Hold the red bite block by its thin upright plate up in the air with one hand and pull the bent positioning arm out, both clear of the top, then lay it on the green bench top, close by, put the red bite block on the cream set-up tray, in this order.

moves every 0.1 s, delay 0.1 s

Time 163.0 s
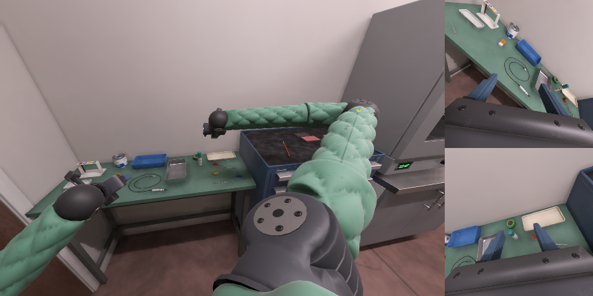C528 R484591444482565574598509516060e617540380 L402602363474551582576459551087e359629222

R496549501494509496500 L545501530494496489500
R495550500495509496500 L546500530493496489500e535501557
R495549500495509496474 L544498530494496490460e537500554
R495547499495508497500 L544498530494496489460e538499551
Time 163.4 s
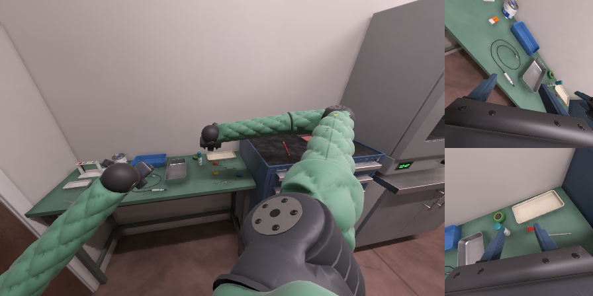C528 R481613445495571570600504502054e606548389 L421603377478563575566453559087e372630244

R496541499496507497472 L539498526495496490460e534497543
R497532497497505498500 L532497520496497492500e529498534
R498520498498504499500 L521497513497499495500e520498522
R499509498499502499500 L511497505
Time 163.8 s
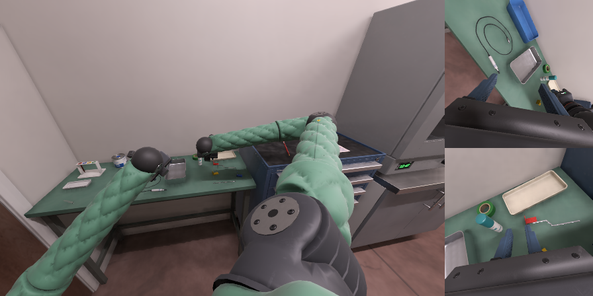C528 R480628445503575566600501494026e599554393 L434603386483570570557450565079e383628257

L503498500500500499460
L500499499500500500465
hold
L501498499
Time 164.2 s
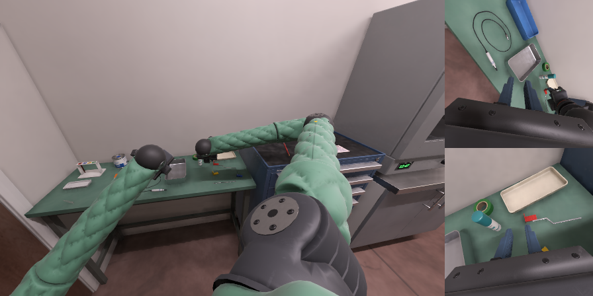C528 R480629445504575566600500494026e599555394 L435603386483570569557450565023e384628258

hold
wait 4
R500496498 L500497497
R501496497
hold
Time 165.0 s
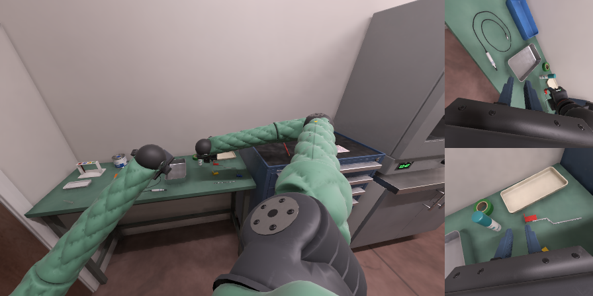C528 R480628445504575566600501494026e599555394 L435603386483570569557450565023e384628258

hold
R500498499 L501498499
hold
R503502503
R507507509
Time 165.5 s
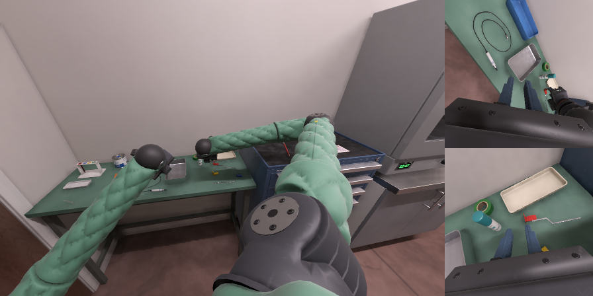C528 R480628445504575566600501494026e599554394 L435602386483570569557450565023e384628258

R510512516
R512516519
R510516518
R507515515
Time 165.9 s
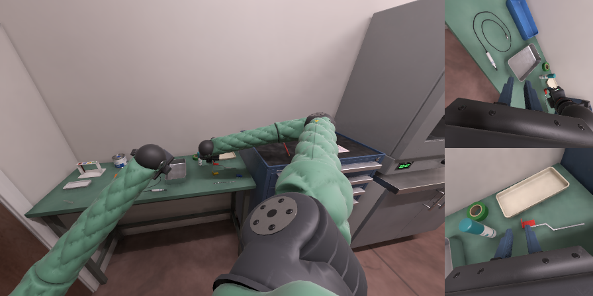C528 R484635452504575566600500494026e600554393 L435602386483570569557450565023e384628258

R503513513
R501511510
R501506506
hold
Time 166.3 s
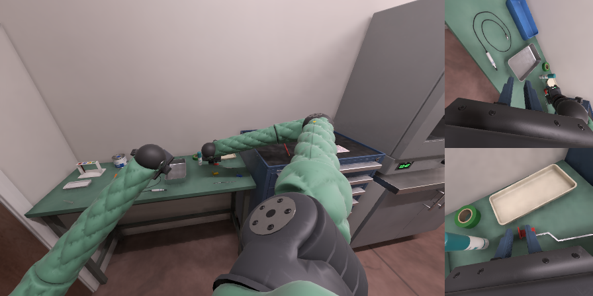C528 R485641457504575566600500494026e599555394 L435602386483570569557450565023e384628258

R500498499
R500497499500500501474
hold
R500498499
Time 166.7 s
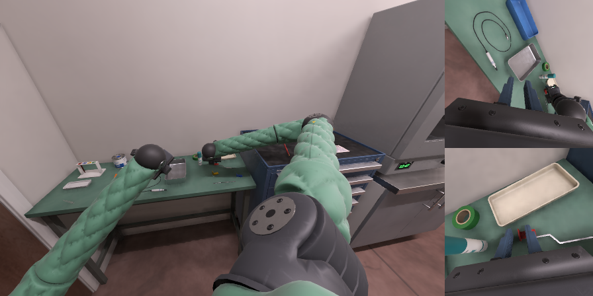C528 R485641458503575566600501494005e599555394 L435602386483570569557450565023e384628258

hold
hold
hold
R500491499501497498500
R499483498502494497500 L500498499
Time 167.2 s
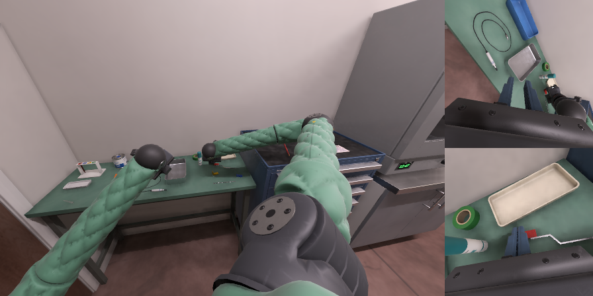C528 R485641458503575566600501494001e599555394 L435602386483570569557450565023e384628258

R498477496504490495500 L500497499
R496476492505486494500 L500497499501499500500
R494480489505483493500 L500497499
R493485486505482492500 L500497500500500499500
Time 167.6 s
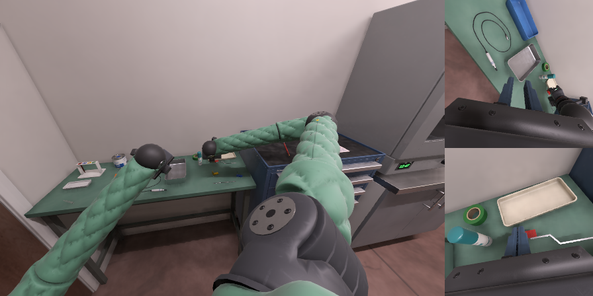C528 R484632456498571570599493511001e602551391 L435602386482570569556449565023e384628258

R492490486505483492500 L500497500
R491492484505482492500 L500497500
R489494483505482492500 L500497500500499500500
R490494482506482493500 L500496500500499499500
